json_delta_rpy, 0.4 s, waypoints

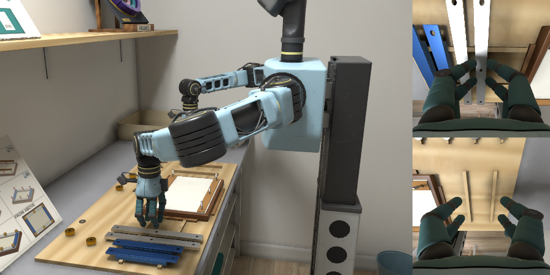R 422 -274 941, 0 0 -100, 0 -100 0, 64, tips 19 -40 131, 19 40 131, -19 40 131, -19 -40 131. L 401 245 883, -1 0 -100, 0 -100 0, 15, tips 19 16 132, 19 -15 131, -19 -15 131, -19 15 131. Base. Camera 56 1143 1403, 20 -94 -29, -98 -21 0

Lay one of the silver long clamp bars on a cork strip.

{"right": {"position": {"x": -0.2, "y": 0.0, "z": -0.2}, "thumb": {"thumb_x": 0.0, "thumb_y": 0.6, "thumb_z": 0.2}, "index": {"index_x": 0.0, "index_y": -0.4, "index_z": 0.3}, "middle": {"middle_x": 0.0, "middle_y": 0.7, "middle_z": 0.3}, "ring": {"ring_x": 0.0, "ring_y": -0.7, "ring_z": 0.3}}, "left": {"position": {"x": -0.2, "y": -0.6, "z": -20.8}, "rotation": {"roll": -0.4, "pitch": -0.3, "yaw": -0.6}, "grip": 0.13, "index": {"index_x": 0.0, "index_y": 0.1, "index_z": 0.3}, "middle": {"middle_x": 0.0, "middle_y": -0.6, "middle_z": 0.3}, "ring": {"ring_x": 0.0, "ring_y": 0.6, "ring_z": 0.6}}, "base": {"forward": 0.0, "left": -0.1, "turn_left": 0.0}}
